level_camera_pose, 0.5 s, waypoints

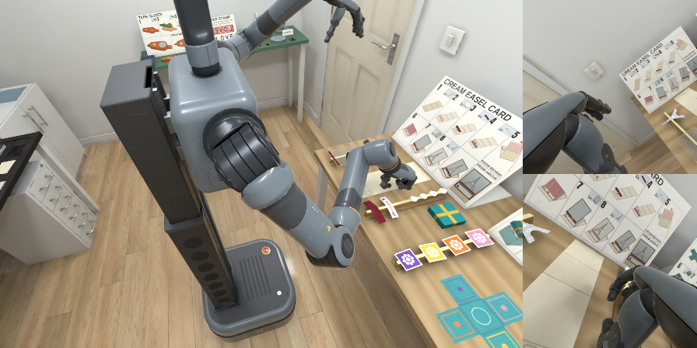R 415 726 604, 1 100 0, 100 -1 8, 14, tips 17 25 108, 26 68 109, 6 44 75, -13 40 66. L 256 332 955, 0 100 0, -96 0 -26, 96, tips 17 13 122, 29 -106 123, 6 -107 125, -18 -107 121. Base. Camera 778, -6 72 69, 100 8 0
R604681401501600500600499508014t500500500i500500500m500500500r500500500 L564583489500600500404500474096t500500500i500500500m500500500r500500500 B500500500

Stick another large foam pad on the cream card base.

R618682390501600500600499508014i500501500
